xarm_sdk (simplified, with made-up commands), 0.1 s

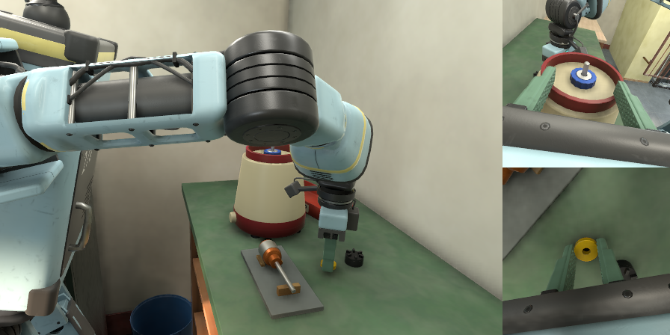R 535 -175 20, 0 0 -100, 49 87 0, 28. L 483 83 205, -8 -99 -15, -100 8 0, 76. Base. Camera 221 -726 399, 25 92 -30, 97 -25 3
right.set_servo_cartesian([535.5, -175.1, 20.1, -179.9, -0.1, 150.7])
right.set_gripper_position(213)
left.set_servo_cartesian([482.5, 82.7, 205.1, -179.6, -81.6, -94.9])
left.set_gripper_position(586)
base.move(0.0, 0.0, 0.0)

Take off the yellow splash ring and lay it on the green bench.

right.set_servo_cartesian([536.5, -175.0, 11.0, -179.9, -0.1, 150.8])
right.set_gripper_position(3)
left.set_servo_cartesian([482.5, 82.6, 194.6, -176.0, -80.1, -98.5])
left.set_gripper_position(587)
base.move(0.0, 0.1, 0.0)
